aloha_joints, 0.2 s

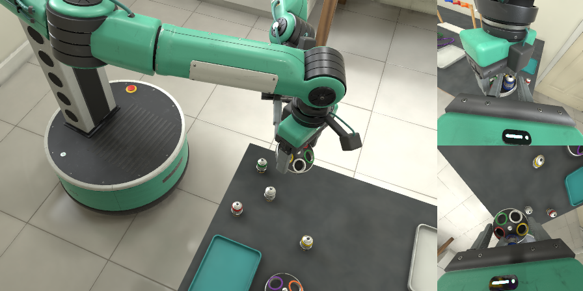R joints 94 16 -106 42 -75 84 39, 800 -199 909, -3 1 -100, -24 -97 -1, 80. L joints 90 5 -110 64 -40 8 -43, 773 -188 942, 42 -81 -40, -89 -46 0, 32. Torso joints 584. Camera 912 -669 1548, -32 51 -80, 85 52 0
[1.574, 0.091, -1.915, 1.110, -0.703, 0.139, -0.748, 0.29, 1.636, 0.273, -1.850, 0.736, -1.309, 1.463, 0.680, 0.72, 0.584]

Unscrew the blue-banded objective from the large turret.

[1.605, 0.080, -1.969, 1.125, -0.687, 0.093, -0.703, 0.14, 1.641, 0.287, -1.853, 0.755, -1.304, 1.457, 0.823, 0.63, 0.584]
